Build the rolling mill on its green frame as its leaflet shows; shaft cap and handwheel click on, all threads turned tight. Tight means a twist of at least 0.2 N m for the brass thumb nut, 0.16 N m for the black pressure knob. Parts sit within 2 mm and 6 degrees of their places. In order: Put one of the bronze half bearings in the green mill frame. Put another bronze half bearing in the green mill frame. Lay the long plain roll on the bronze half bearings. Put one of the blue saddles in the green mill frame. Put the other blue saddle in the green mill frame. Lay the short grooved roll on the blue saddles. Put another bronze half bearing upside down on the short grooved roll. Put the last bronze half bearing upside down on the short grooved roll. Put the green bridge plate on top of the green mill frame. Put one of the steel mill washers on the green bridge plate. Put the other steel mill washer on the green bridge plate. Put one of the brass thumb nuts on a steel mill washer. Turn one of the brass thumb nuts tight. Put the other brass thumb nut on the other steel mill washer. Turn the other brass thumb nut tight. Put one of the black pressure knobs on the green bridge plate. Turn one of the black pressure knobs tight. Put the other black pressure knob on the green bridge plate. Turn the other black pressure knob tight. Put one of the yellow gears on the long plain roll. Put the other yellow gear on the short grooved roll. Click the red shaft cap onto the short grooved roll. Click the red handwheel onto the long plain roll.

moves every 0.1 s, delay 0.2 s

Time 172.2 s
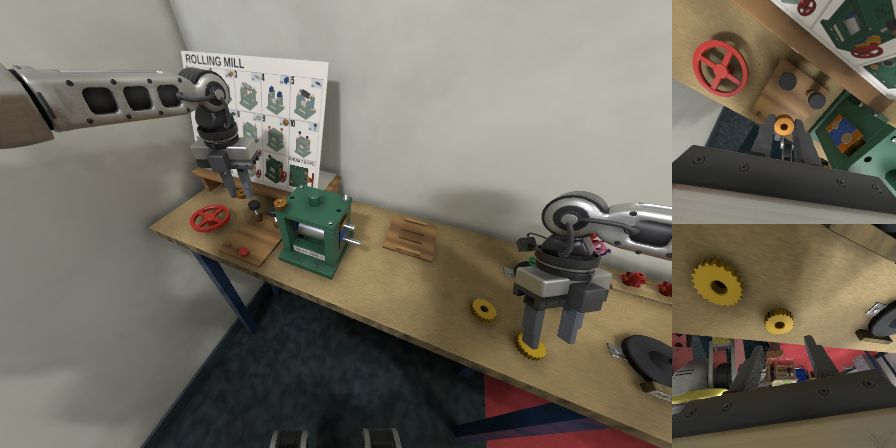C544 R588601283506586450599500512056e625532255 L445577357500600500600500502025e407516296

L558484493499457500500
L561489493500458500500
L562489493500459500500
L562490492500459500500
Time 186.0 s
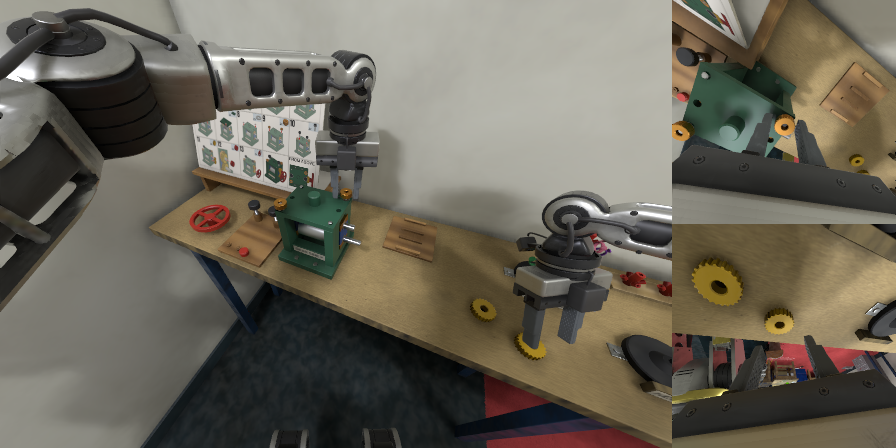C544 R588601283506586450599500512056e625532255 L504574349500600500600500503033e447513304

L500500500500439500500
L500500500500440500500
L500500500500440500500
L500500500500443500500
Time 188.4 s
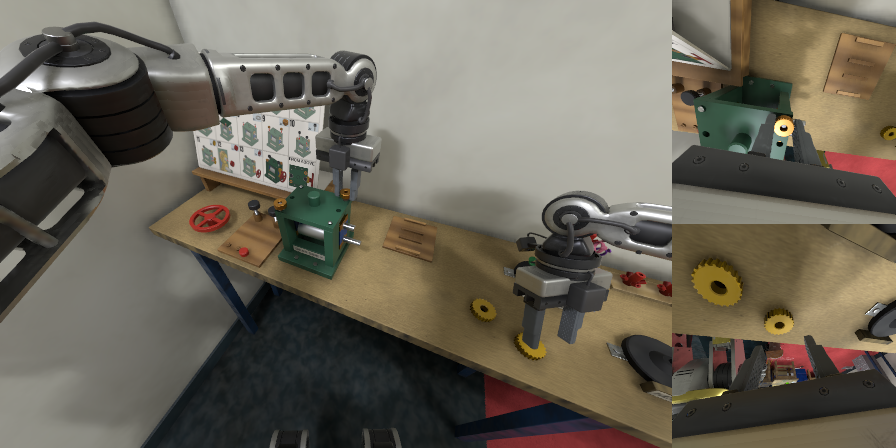C544 R588601283506586450599500512056e625532255 L504574349500600500583500445024e447515305

L499500499500561500500
L499500499500562500500
L499500499500562500500
L499500500500561500500
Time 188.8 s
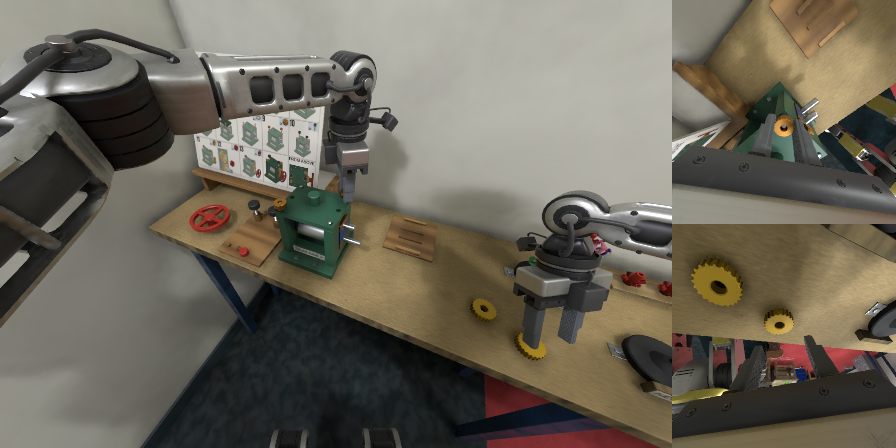C544 R587601283506586450599500512056e625532255 L504574349500600500509500400024e446517305

L499500500500561500500
L499500500500561500500
L499500500500561500500
L499500500500562500500
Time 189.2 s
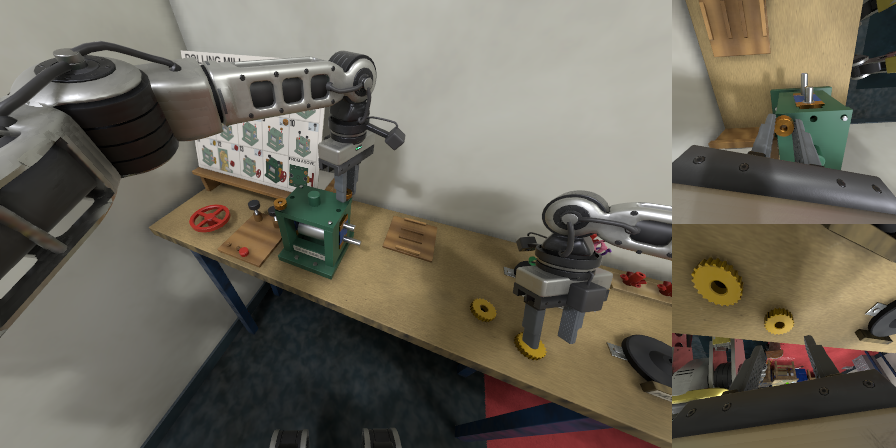C544 R588601283506586450599500512056e625532255 L504574349500600500427500431024e446519306

L499500500500562500500
L499500500500557500510
L499500500500536500509
L500500500500514500500
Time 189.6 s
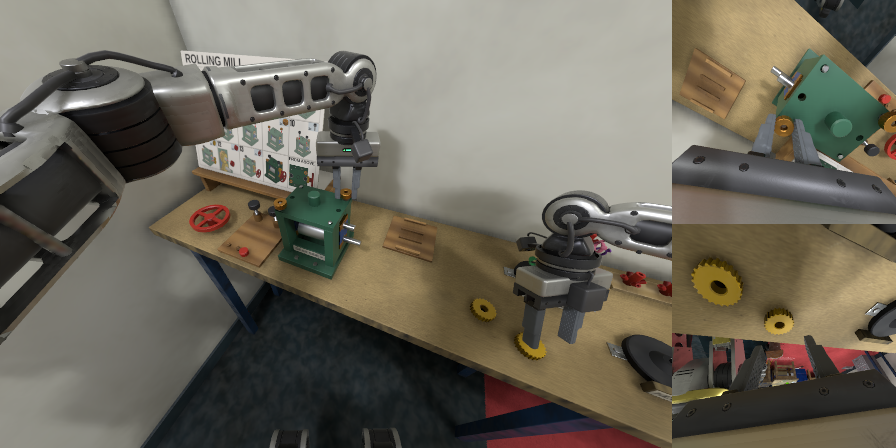C544 R588601283506586450599500512056e625532255 L504574349500600500401500514024e446521306

hold
L501500500500496500500
L500500500500475500500
L500500500500453500500
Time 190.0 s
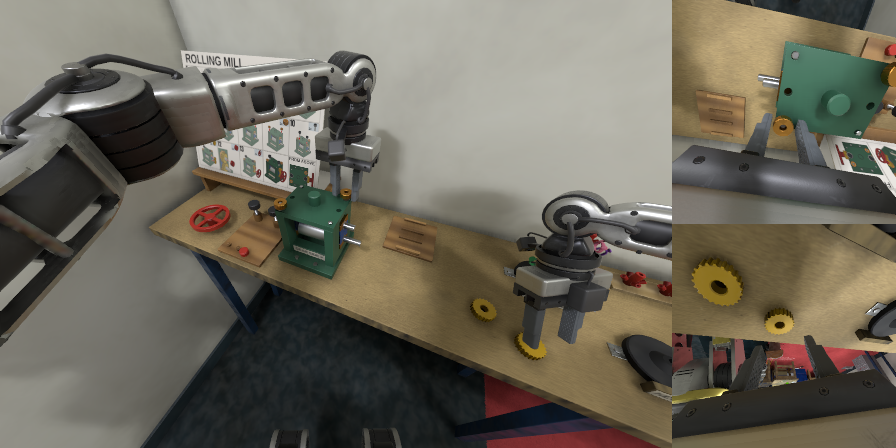C544 R588601283506586450599500512056e625532255 L504574349500600500411500545033e446521306

L500500500500442500500e500493499
L500500500500440500500
L500499500500440500500
L500500500500440500500
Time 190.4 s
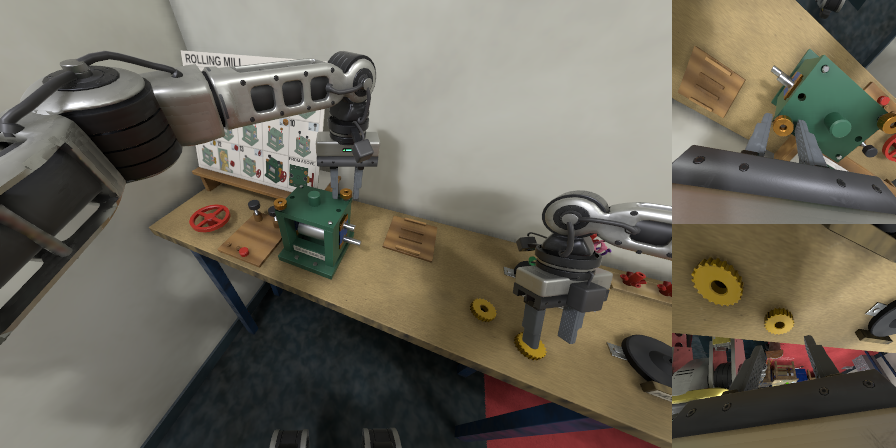C544 R588601283506586450599500512056e625532255 L504574349500600500400500490033e446520306

L500500500500440500500
L501500500500440500500
L500500500500440500500
L500500500500440500500
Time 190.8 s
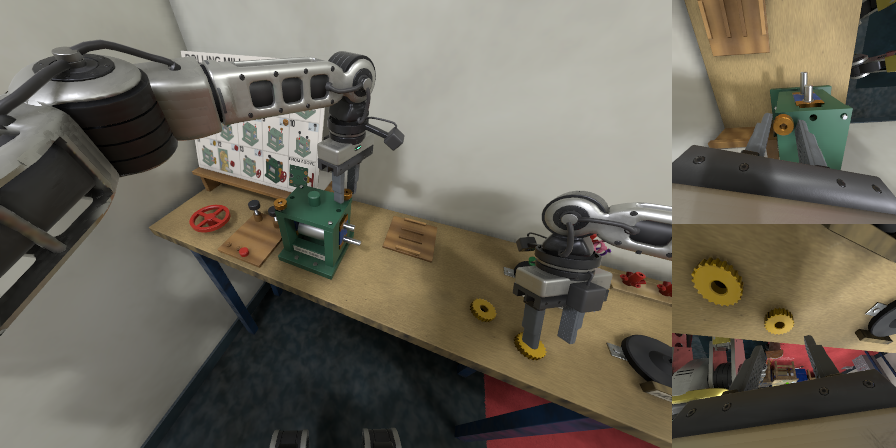C544 R588601283506586450599500512056e625532255 L504574349500600500444500417033e446518305

L500500500500440500500
L500500500500440500500
L500500500500440500500
L500500500500440500500
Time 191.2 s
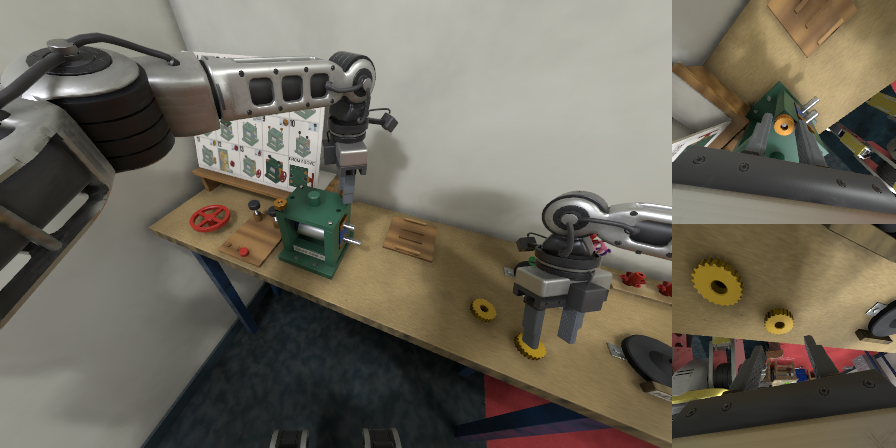C544 R588601283506586450599500512056e625532255 L504574349500600500528500404033e446517305

L500500500500440500500e502491498
L500499500500440500500
L500499499500440500500
L501500499499440500500
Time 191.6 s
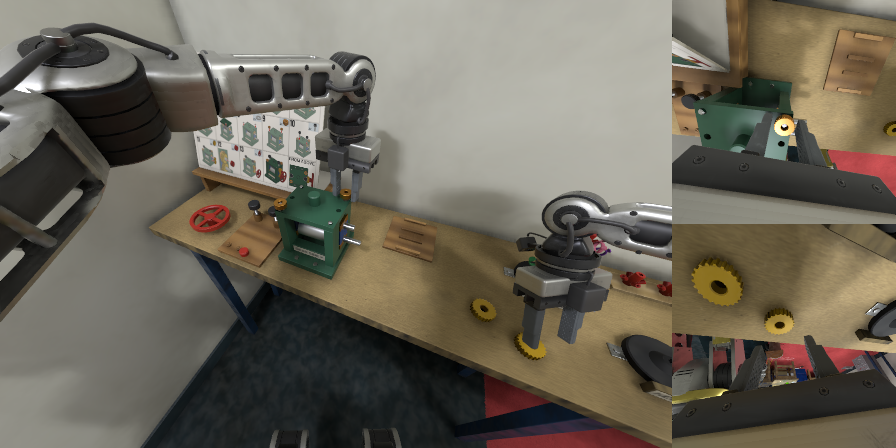C544 R588601283506586450599500512056e625532255 L504574349500600500592500461033e447515305

L500501500499439500500
L500500500500439500500
L500500500500440501500
L500500500500440500500
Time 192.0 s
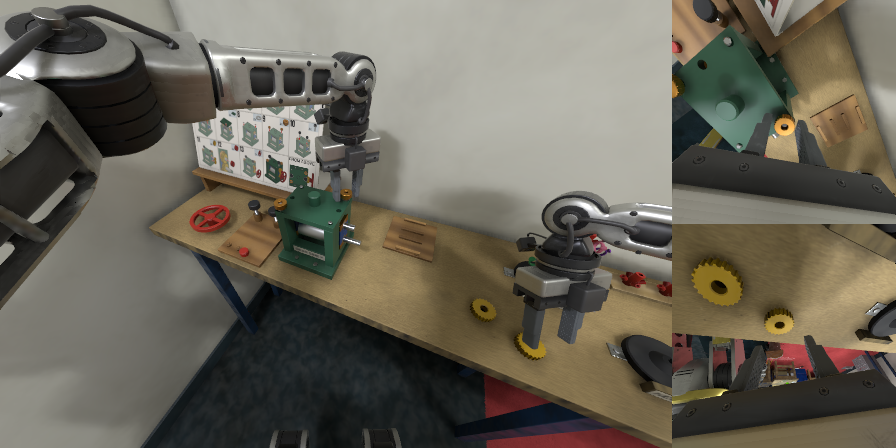C544 R588601283506586450599500512056e625532255 L504574348500600500589500546033e448512304

L500500501500440500500
L500499500500443500500
L500500500500459500500
L500500500500476500500
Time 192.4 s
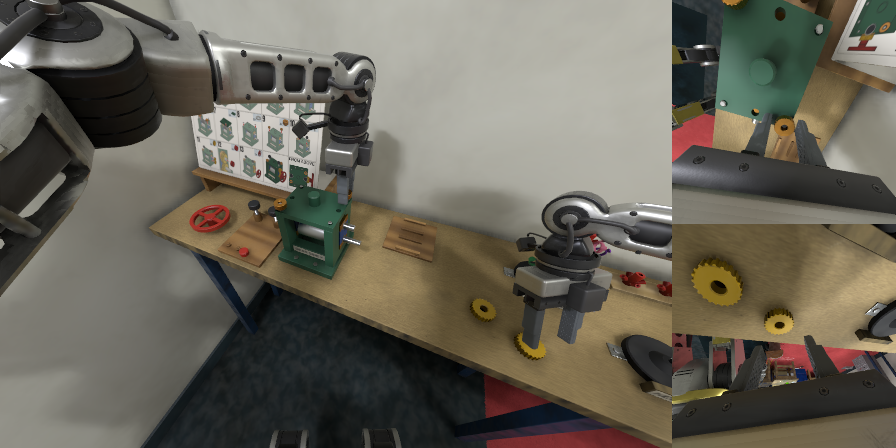C544 R588601283506586450599500512056e625532255 L504574349500600500521500598033e448510303

L500500500500490500500
L500500500500497500500
hold
hold
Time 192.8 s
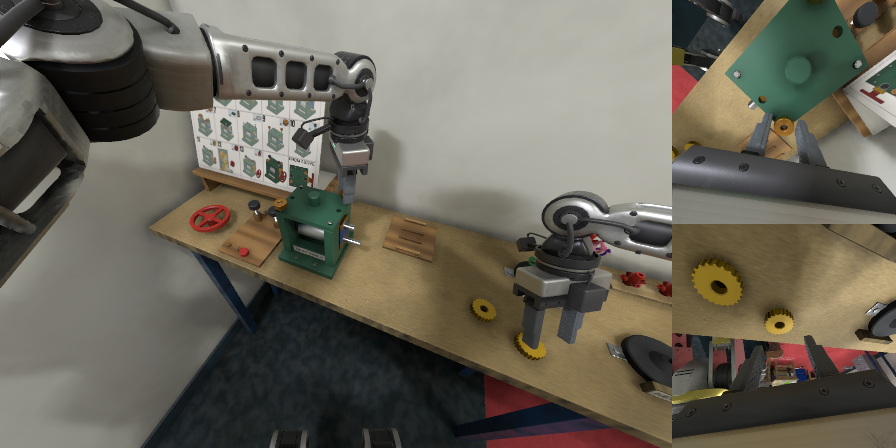C544 R588601283506586450599500512056e625532255 L504574349500600500479500598033e449509303

L500500500500500500481
hold
hold
hold
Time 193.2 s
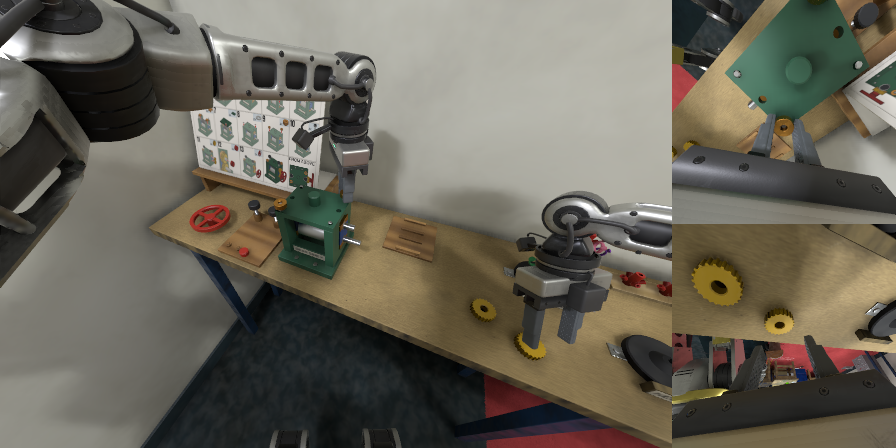C544 R588601283506586450599500512056e625532255 L504574349500600500478500598024e449509303

L500500500500514500500
L500500500500538500500
L500500500500555500500
L500500499500560500500
L500500499500561500500
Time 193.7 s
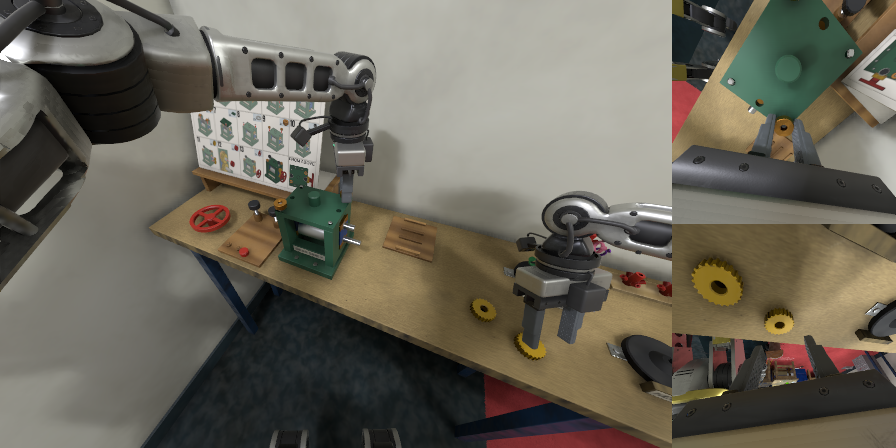C544 R588601283506586450599500512056e625532255 L504574349500600500503500600024e449510303

L500500499500561500500
L500500499500562500500
L500500499500562500500
L500500499500561500500
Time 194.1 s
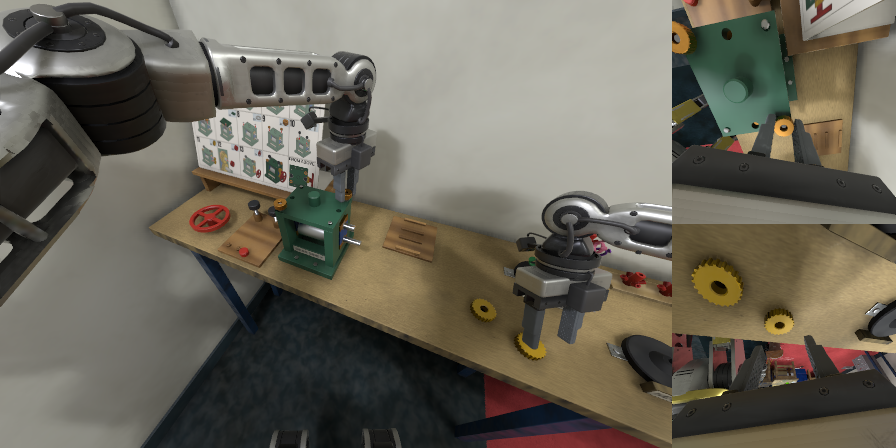C544 R588601283506586450599500512056e625532255 L504574349500600500579500561024e448513304

L500500499500561500500
L499500499500562500500e498501500
L499500499500562500500
L499500499500561500500
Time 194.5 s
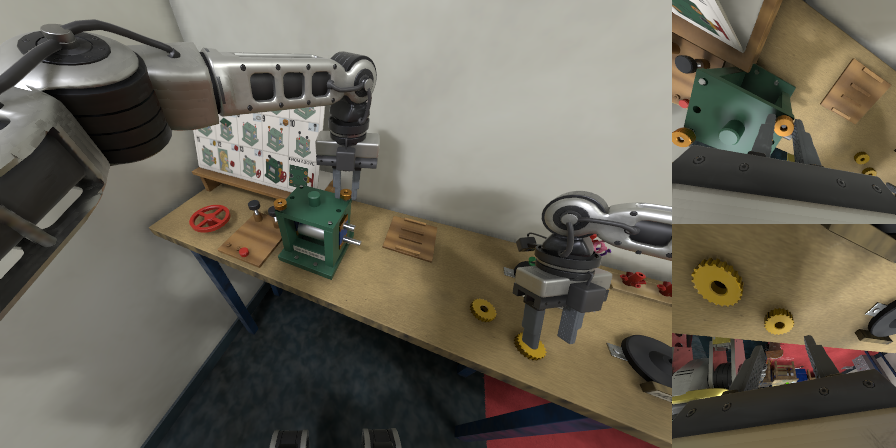C544 R588601283506586450599500512056e625532255 L504574349500600500597500476024e447515305

L499500499500561500500
L499500499500561500500
L499500499500562500500
L499500499500562500500
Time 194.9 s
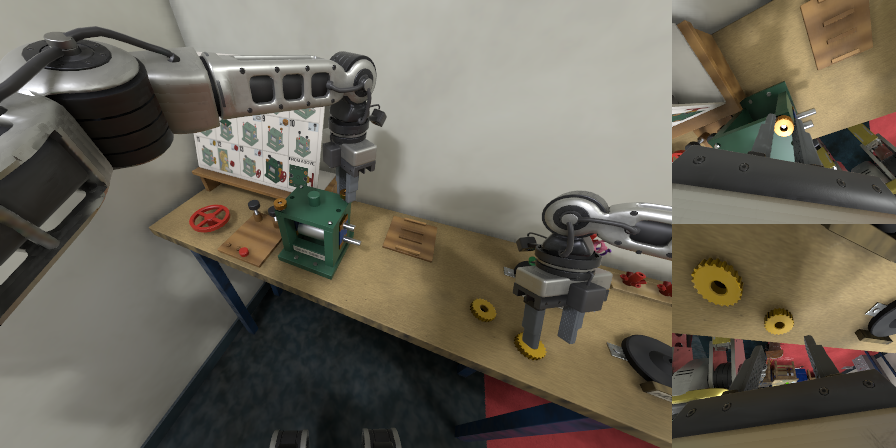C544 R587601283506586450599500512056e625532255 L504574349500600500541500409024e446516305

L499500499500561500500
L499500500500561500500
L499500500500561500500
L499500500501561500500
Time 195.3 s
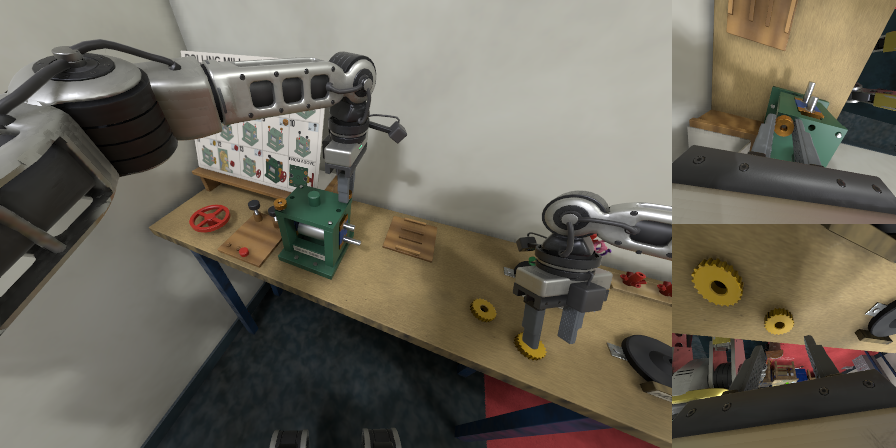C544 R588601283506586450599500512056e625532255 L504574349500600500454500411024e446519305

L499500500501562500500
L499500500500562500500
L499500500500561500500
L499500500500548500510
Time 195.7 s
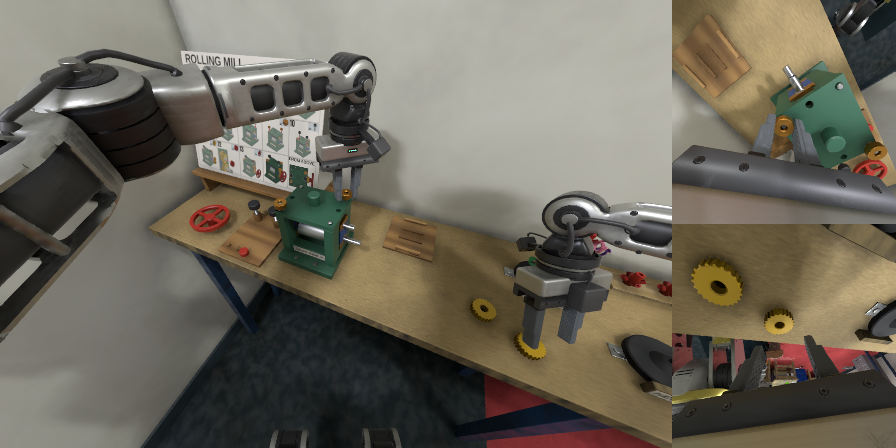C544 R588601283506586450599500512056e625532255 L504575349500600500402500481024e446520306

L500500500500524500509
L500500500
hold
L500500500500487500500
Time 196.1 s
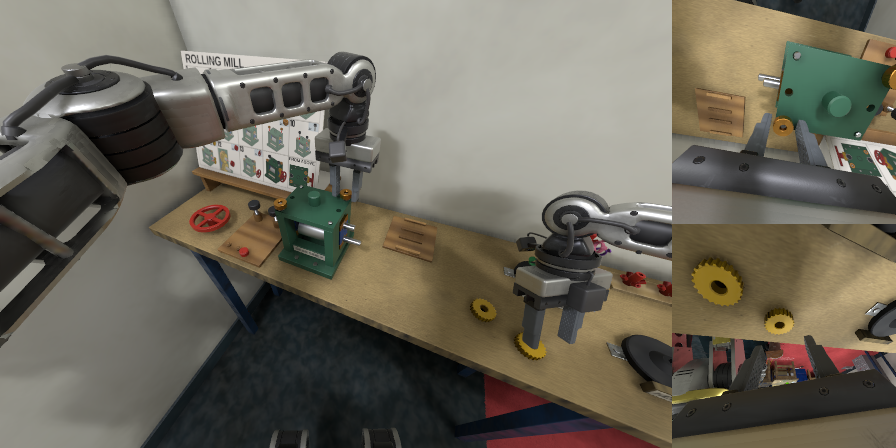C544 R588601283506586450599500512056e625532255 L504574349500600500410500545033e446521306

L500500500500464500500
L500500500500448500500e500494499
L500500500500442500500
L501499500500441500500
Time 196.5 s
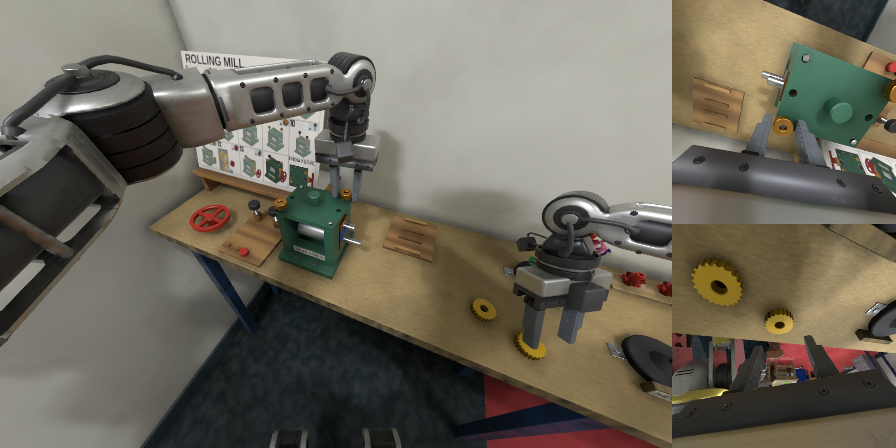C544 R588601283506586450599500512056e625532255 L504575349500600500403500523033e446521306

L501500500500441500500
L500500500500441500500
L500500500500441500500
L500500500500441500500
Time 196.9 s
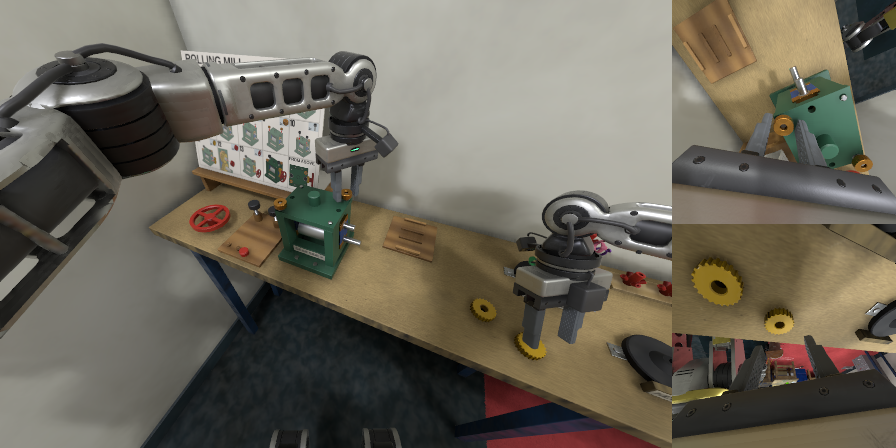C544 R588601283506586450599500512056e625532255 L504574349500600500419500442033e446519306

L500500500500441500500
L500500500500441500500
L500500500500441500500
L500500500500441500500
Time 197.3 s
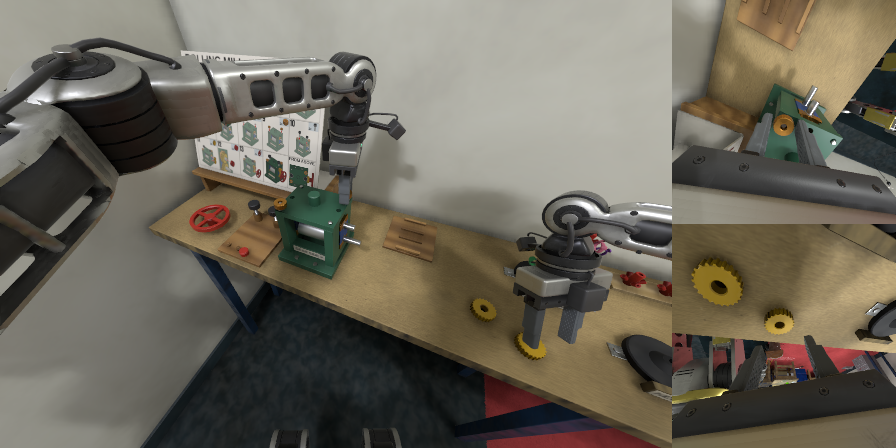C544 R588601283506586450599500512056e625532255 L504574349500600500492500400033e446518305

L500500500500441500500e502493499
L500500500500441500500
L500499500500440500500
L500500499500441500500
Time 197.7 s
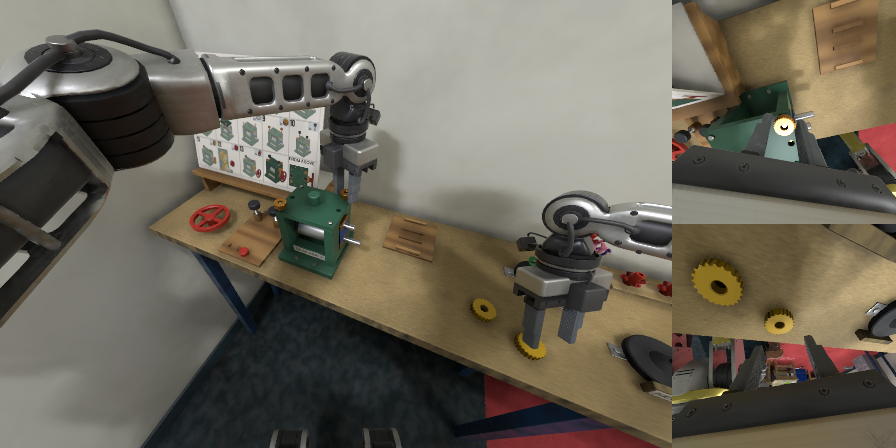C544 R588601283506586450599500512056e625532255 L504575349500600500570500429033e447516305

L500500500500441500500
L500500500500441500500
L500500500500441500500
L500500500500441500500
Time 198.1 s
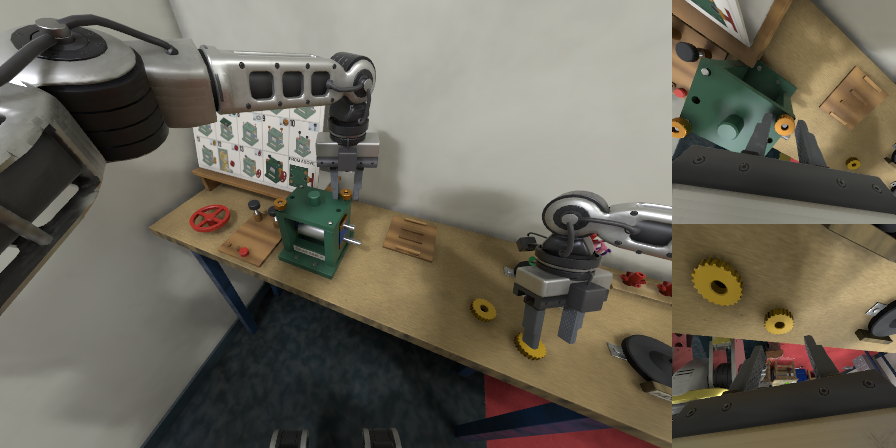C544 R588601283506586450599500512056e625532255 L504575349500600500600500508033e447514305

L500500500500441500500
L500500500500441500500
L500500500499441500500e504491497
L500500500499451500500
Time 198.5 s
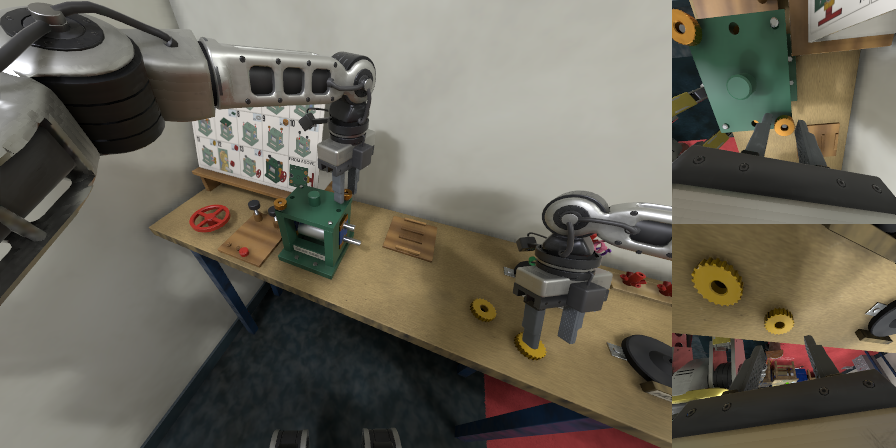C544 R588601283506586450599500512056e625532255 L504574349500600500559500581033e448512304

L500499500500468500500
L500500500500484500481
L500500500500494500500
hold
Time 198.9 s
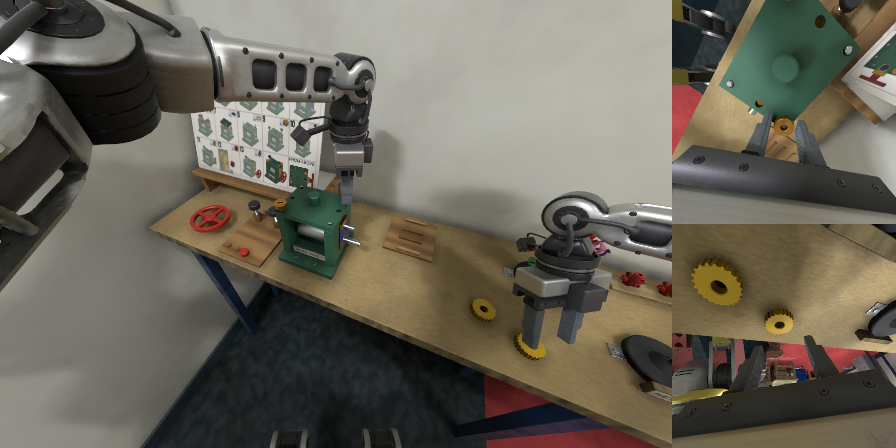C544 R588601283506586450599500512056e625532255 L504575349500600500493500600033e449509303

hold
L500500500500513500500
L500500500500537500500
L500501500500554500500
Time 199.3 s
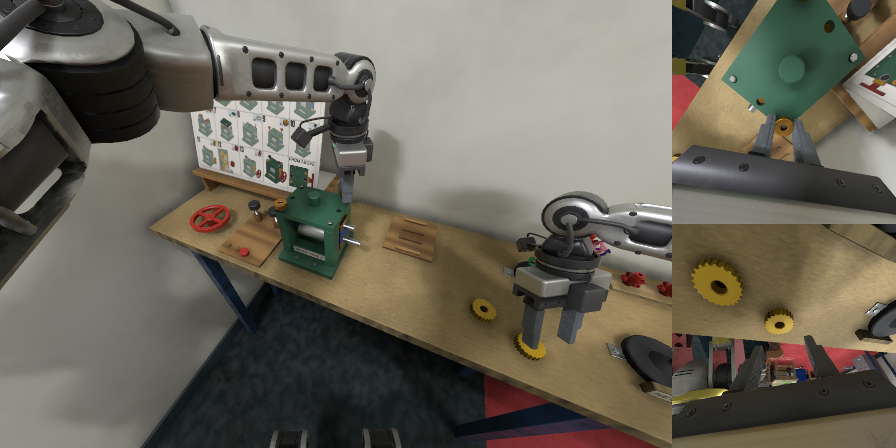C544 R588601283506586450599500512056e625532255 L504575349500600500488500599024e449509303

L500501499500560500500
L500501499500560500500
L500501499500560500500
L500501499500560500500
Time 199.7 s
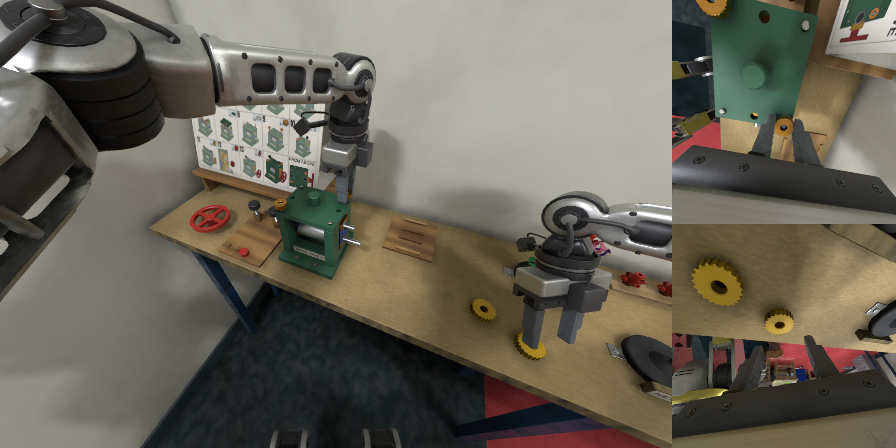C544 R588601283506586450599500512056e625532255 L504575349500600500553500585024e448511304

L500501499500561500500
L500501499500561500500
L500501499500560500500
L499500499500560500500
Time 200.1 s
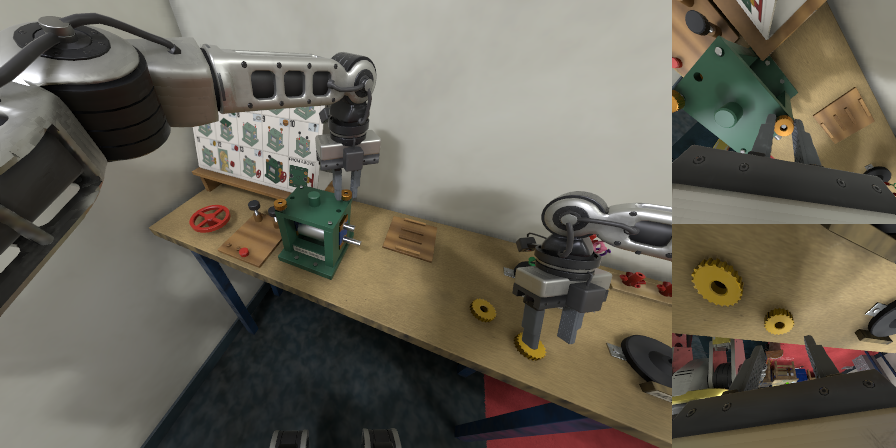C544 R588601283506586450599500512056e625532255 L504575349500600500599500513024e447514304

L499500499500560500500
L499501499500561500500
L499501499500561500500
L499501499500560500500
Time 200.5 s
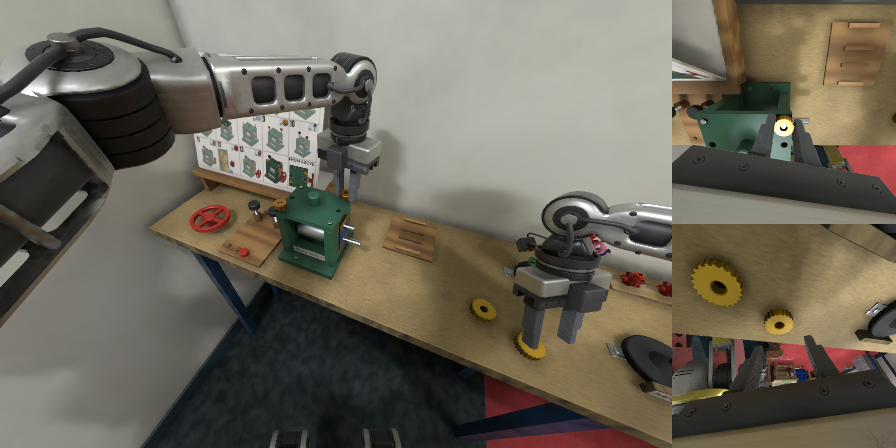C544 R587601283506586450599500512056e625532255 L504575349500600500573500432024e447517305

L499501499500560500500
L498501499500560500500
L498501500500560500500
L498501500500560500500
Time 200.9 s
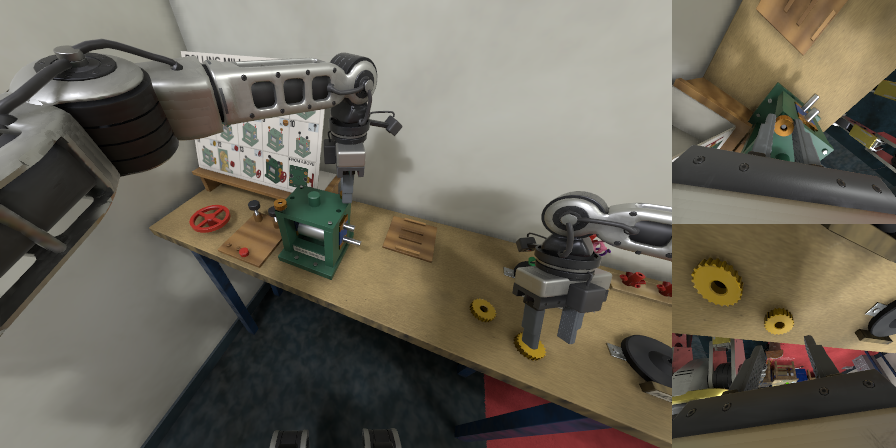C544 R588601283506586450599500512056e625532255 L504575349500600500494500400024e446519305

L499501500500561500500
L499501500500561500500
L499501500500560500500
L499501500500560500500
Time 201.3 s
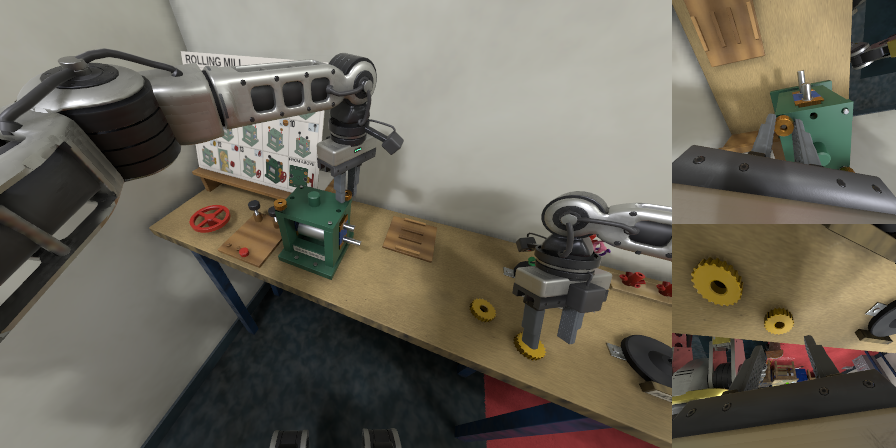C544 R587601283506586450599500512056e625532255 L504575349500600500419500441024e446520306

L499501500500562500500e500499500
L499500500500550500500
L499500500500525501500
hold
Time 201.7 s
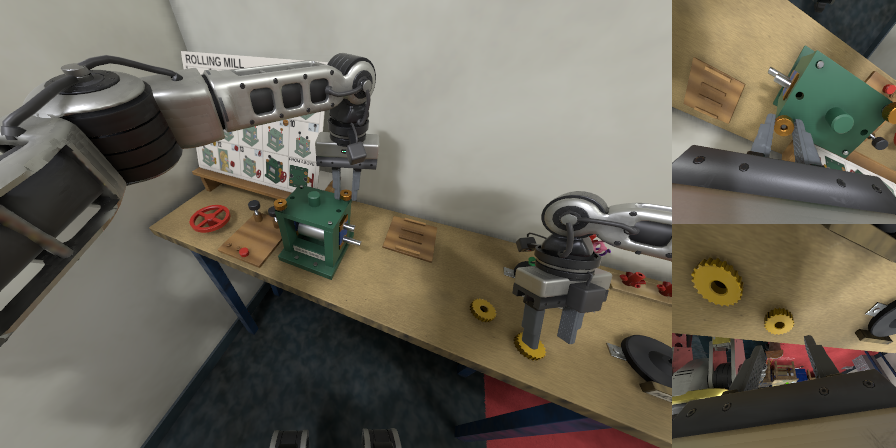C544 R588601283506586450599500512056e625532255 L504575349500600500403500524025e446521306

L500500500500502500500
hold
L500500500500506500500
L500500500500513500500
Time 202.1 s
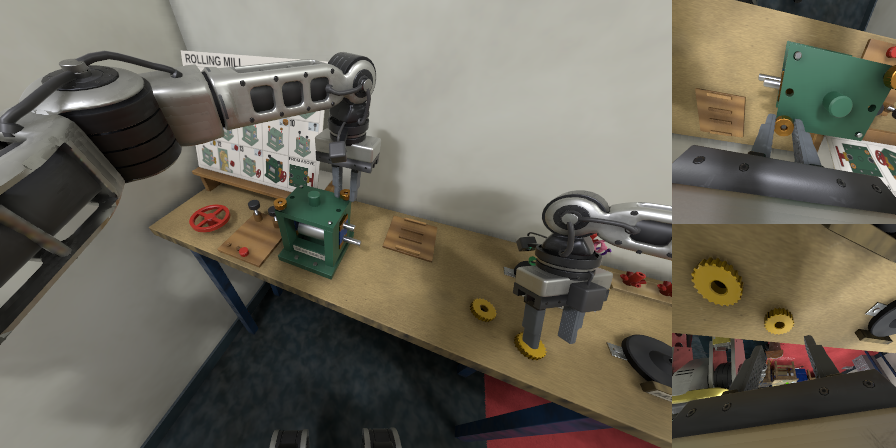C544 R587601283506586450599500512056e625532255 L504575349500600500410500544024e446521306

L500500500500515500500
hold
hold
hold
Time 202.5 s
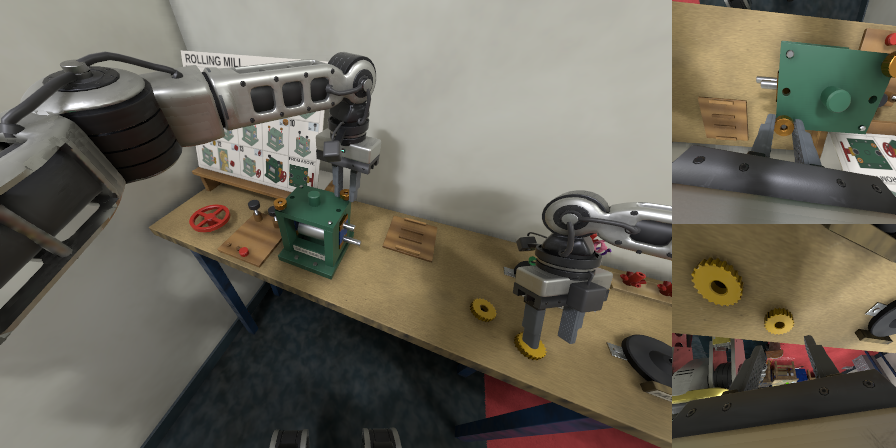C544 R588601283506586450599500512056e625532255 L504575349500600500416500554025e446521306

L500500500500502500510
L500500500500502500508
hold
hold
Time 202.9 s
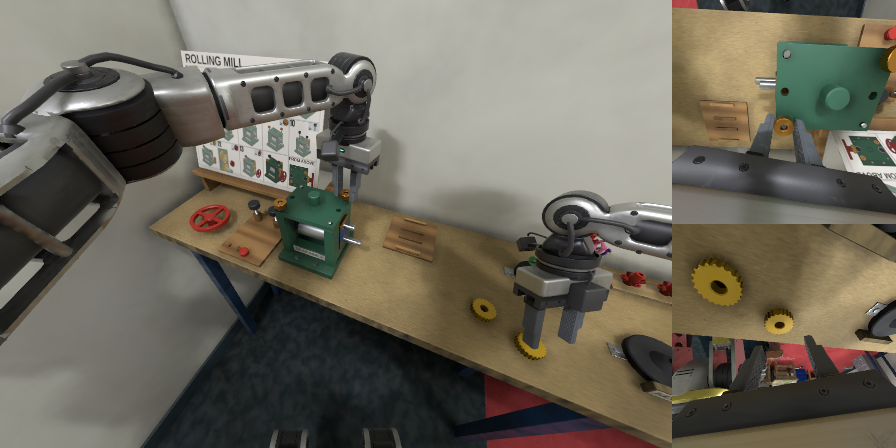C544 R588601283506586450599500512056e625532255 L504575349500600500418500557033e446521306

L500494500500498500500
L500484500500494500500
L500473500500484500509
L499467500500470500500
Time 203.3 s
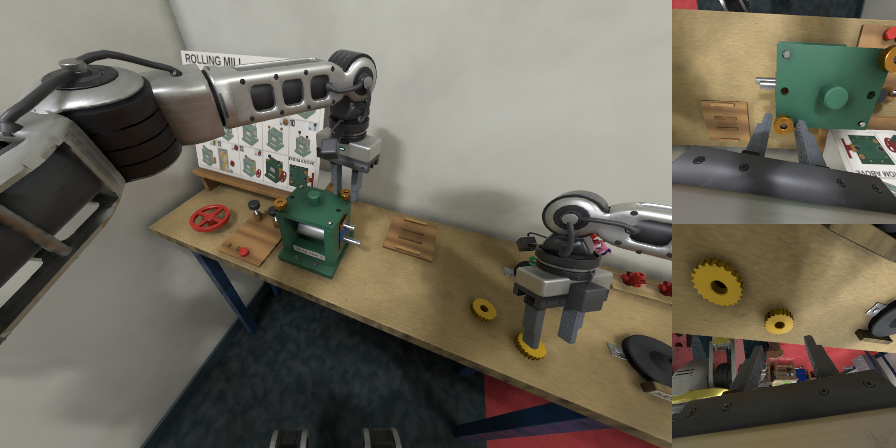C544 R588601283506586450599500512056e625532255 L504573349500600500417500555033e446520306

L496468501500459500500
L489475504500454500500
L480487507500452500500
L470499510500451500500
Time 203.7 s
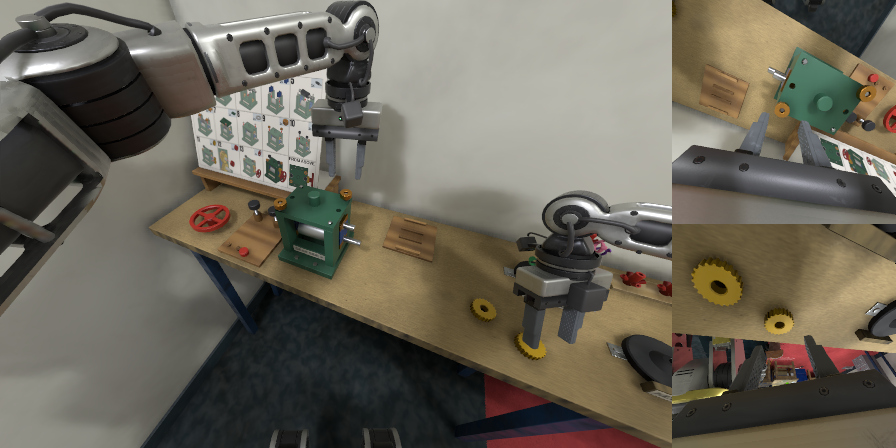C544 R588601283506586450599500512056e625532255 L503560349500600500401500512042e447514305

L464508512500451500500
L462511513500451500500
L462512512500451500500
L462512512500451500500
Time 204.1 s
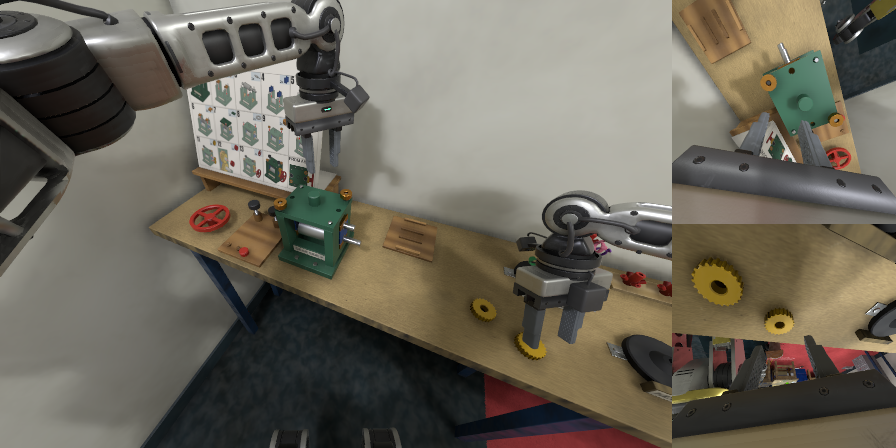C544 R588601283506586450599500512056e625532255 L490560353500600500418500443042e439512304

L461512513500451500500
L461511513500452500500
L462512513500452500500e482501496
L462512513500451500500
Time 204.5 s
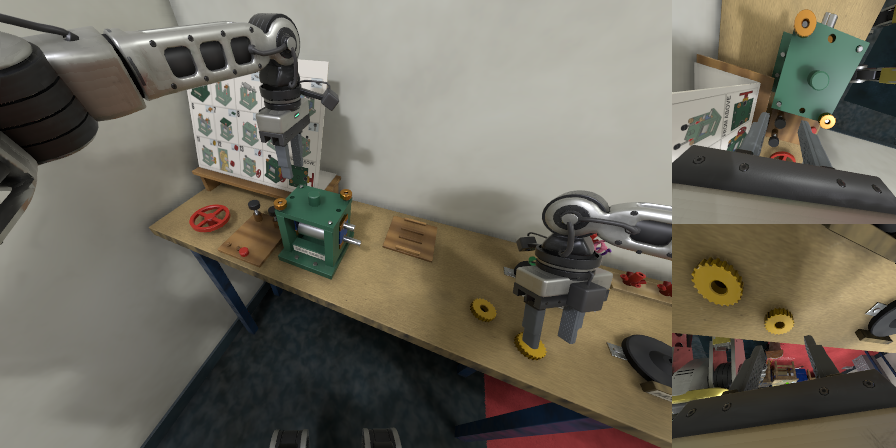C544 R588601283506586450599500512056e625532255 L474565359500600500476500403042e429514303

L462511513500451500500
L462512512500452500500
L464514511500452500500
L469518510500451500500
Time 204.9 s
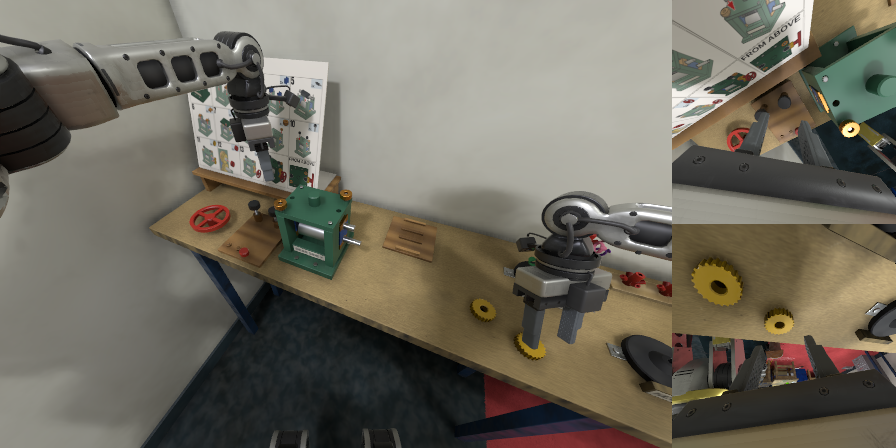C544 R588601283506586450599500512056e625532255 L457570364500600500545500411042e422516302

L476522509500452500500
L483526506500454500500
L490527503500459500500
L495526501500466501500
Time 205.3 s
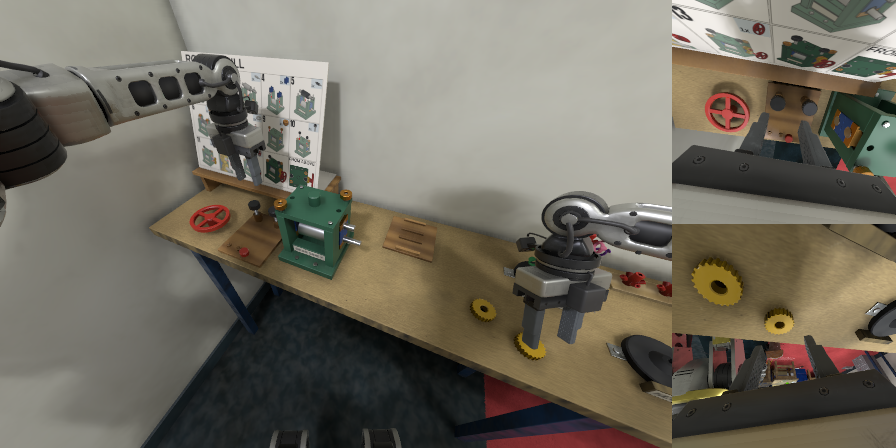C544 R588601283506586450599500512056e625532255 L445578368500600500592500462042e418520301

L499520501500475501500
L501513501500484500500
L500506500500492500500
L500503499500497500500
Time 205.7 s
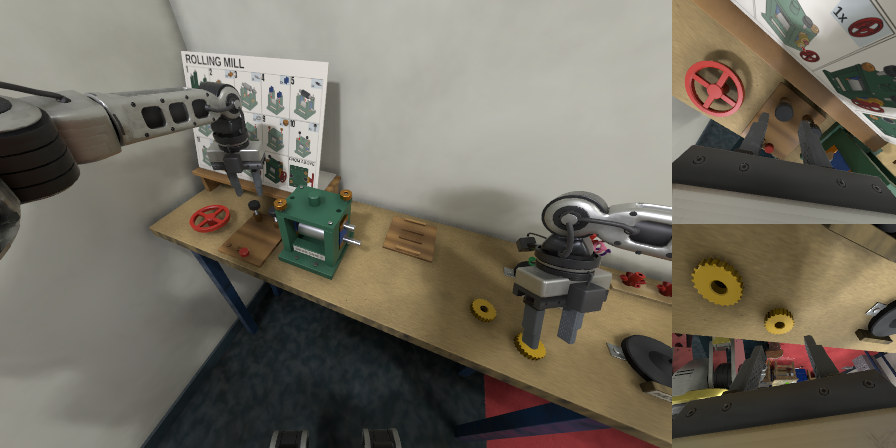C544 R588601283506586450599500512056e625532255 L443588369500600500600500506042e418525302

L500501500500499500500
hold
hold
hold
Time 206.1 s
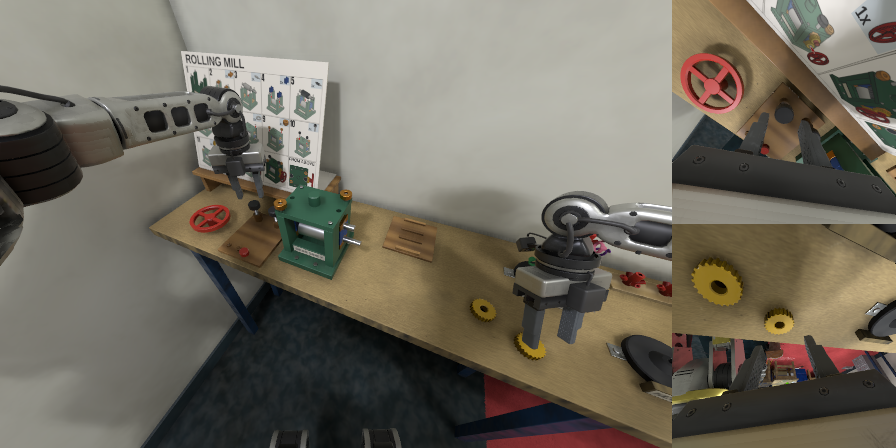C544 R588601283506586450599500512056e625532255 L443589369500600500599500511042e418526302

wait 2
L500511500
L500521500
L500523500
L500516500
L500508500
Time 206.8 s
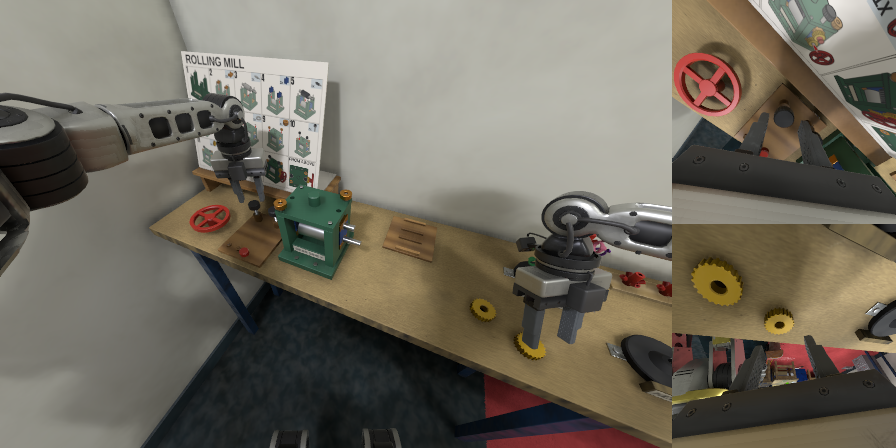C544 R588601283506586450599500512056e625532255 L443594369500600500599500511042e418528302

L500503499500500500476
hold
L500500500
hold
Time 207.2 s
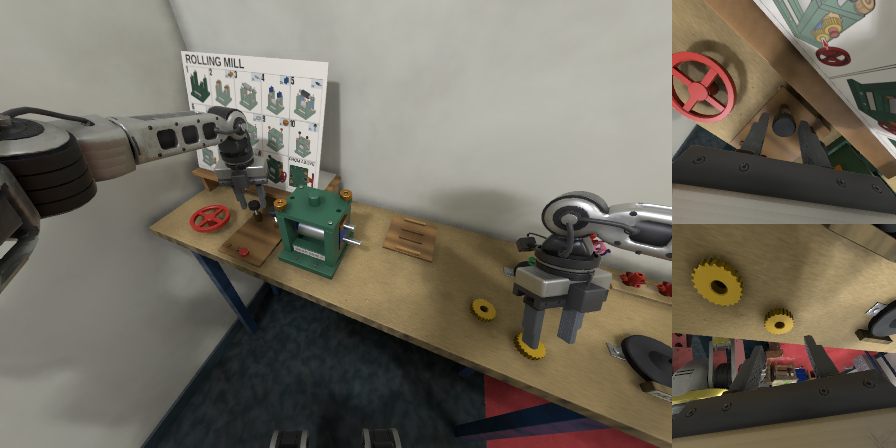C544 R588601283506586450599500512056e625532255 L443598369500600500599500511029e419530302

L500498500
L500488500
L501477499500498500500
L507471496500491500500
L514468493500482500500
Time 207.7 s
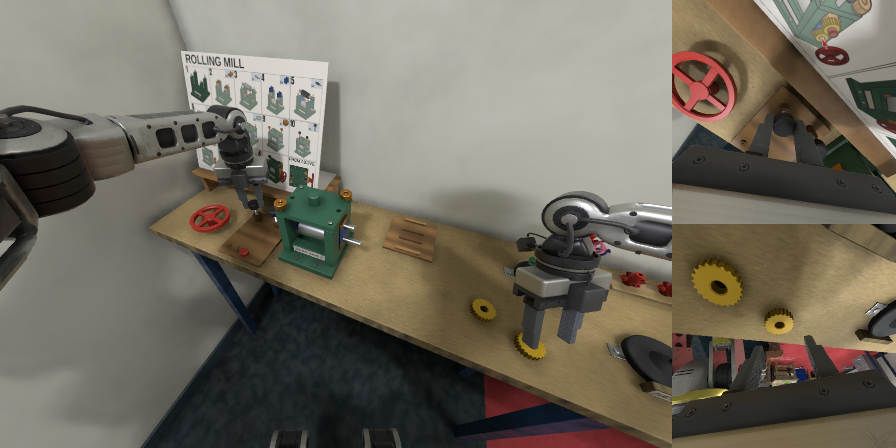C544 R588601283506586450599500512056e625532255 L443596369500600500599500511028e418529302

L523465487500470500500e500473497
L531463483500459500500e502471496
L535461480500454500500
L536461480499453500500
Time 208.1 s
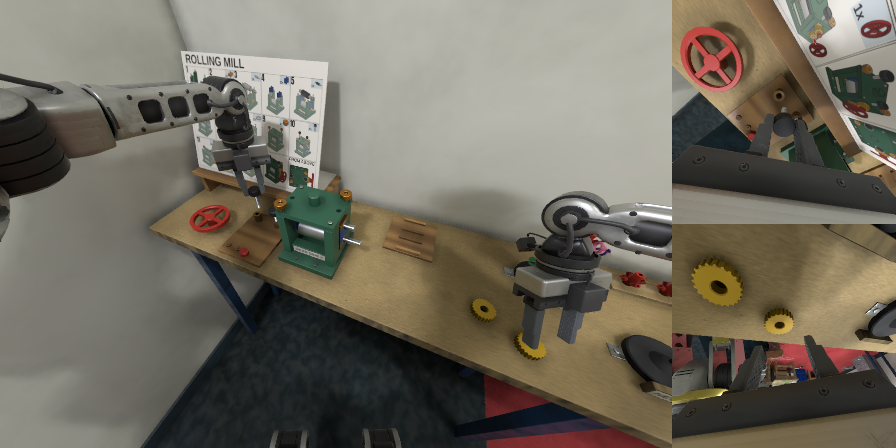C544 R588601283506586450599500512056e625532255 L449583366500600500593500536028e417520301

L535461480499452500500
L535463481500453500500
L531469483500457500500
L525478486500461499500
